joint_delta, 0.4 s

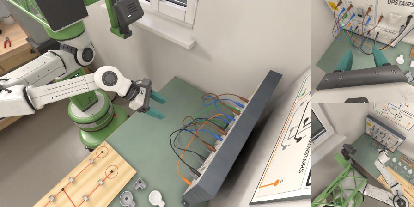R joints 76 101 -86 146 62 -46 -127, 790 34 1198, 63 43 -65, 56 -83 0, 60. Torso joints 460. Base. Camera 994 -226 1691, -39 43 -81, 76 65 -2

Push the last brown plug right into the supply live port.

done
